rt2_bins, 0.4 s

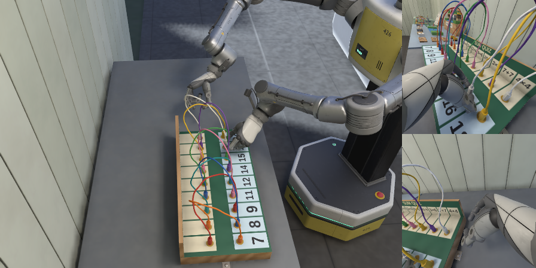R 806 -108 110, 24 66 -71, 94 -34 0, 11, tips 16 31 122, 18 70 123, 7 47 80, -11 43 72. L 768 64 67, 56 -36 -74, -54 -84 -1, 10, tips 17 -32 122, 19 -67 124, 7 -49 69, -11 -46 61. Base. Camera 1202 904 1056, -26 -66 -71, -93 37 0

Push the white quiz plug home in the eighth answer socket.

0 128 128 128 128 128 128 229 128 128 128 128 128 128 128 128 128 128 128 128 129 126 133 122 120 130 232 128 128 128 127 127 127 127 129 133 128 129 132 128 128 128
